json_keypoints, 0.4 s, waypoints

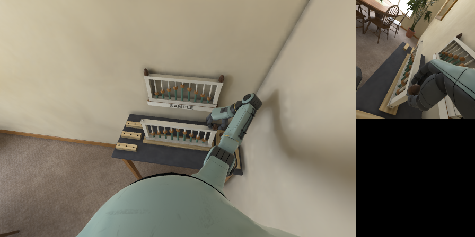R 568 -318 1059, 0 0 -100, 44 90 0, 33, tips 20 30 149, 30 82 150, 8 82 150, -14 49 80. Base. Head -9 53. Camera 104 -12 1803, 60 -10 -79, -16 -99 0
{"arm": {"points": [567.7, -318.3, 1179.3, 555.8, -342.0, 1059.4, 579.2, -294.8, 1059.3], "thumb": [19.5, 30.0, 148.8], "index": [30.4, 81.9, 149.6], "middle": [7.6, 81.7, 150.0], "ring": [-13.6, 48.7, 79.6]}, "base": [0.0, 0.0, 0.000], "head": [-0.160, 0.918]}

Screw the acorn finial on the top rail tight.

{"arm": {"points": [567.8, -318.6, 1179.9, 557.7, -337.8, 1059.9, 577.5, -299.6, 1059.9], "thumb": [19.5, 35.3, 148.8], "index": [30.4, 76.1, 149.6], "middle": [8.6, 76.7, 150.0], "ring": [-13.6, 48.4, 79.1]}, "base": [-0.1, 0.0, 0.000], "head": [-0.159, 0.918]}
